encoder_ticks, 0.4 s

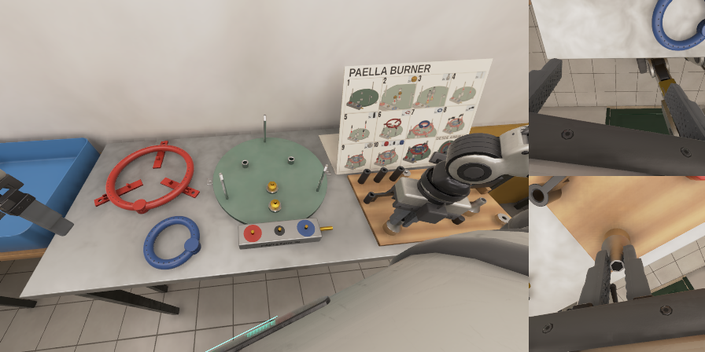R joints 27 115 -72 137 73 -45 70, 185 -403 911, 0 0 -100, -59 -81 0, 16. L joints 73 62 -61 121 91 -107 28, 366 254 1066, 0 0 -100, -50 -87 0, 110. Torso joints 474. Base. Head -22 52. Camera 110 -28 1340, 58 -23 -78, -37 -93 0
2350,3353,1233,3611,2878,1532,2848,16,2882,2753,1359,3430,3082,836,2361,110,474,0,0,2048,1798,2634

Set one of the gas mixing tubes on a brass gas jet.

2352,3358,1240,3617,2886,1527,2844,10,2882,2754,1359,3430,3082,837,2361,110,474,0,0,2048,1798,2634
